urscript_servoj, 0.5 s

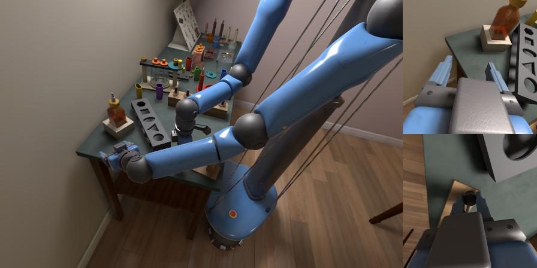R joints -36 12 81 0 -92 34, 428 34 797, 0 0 -100, 4 -100 0, 28. L joints 0 29 44 65 -56 -90, 676 47 850, 43 -75 -51, -87 -50 1, 76. Torso joints 728. Base. Camera 552 532 1439, -26 -65 -71, -97 21 15
servoj([-0.6238, 0.2014, 1.4130, -0.0025, -1.6127, 0.5877]) # right
rq_move(179) # right
servoj([-0.0040, 0.5058, 0.7661, 1.1258, -0.9739, -1.5789]) # left
rq_move(49) # left
set_torso([0.728])
set_base([0.000, 0.000, 0.0000])

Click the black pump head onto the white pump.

servoj([-0.5911, 0.2118, 1.4954, -0.0019, -1.7042, 0.5721]) # right
rq_move(254) # right
servoj([-0.0043, 0.5067, 0.7642, 1.1260, -0.9733, -1.5795]) # left
set_base([0.000, 0.000, -0.0001])
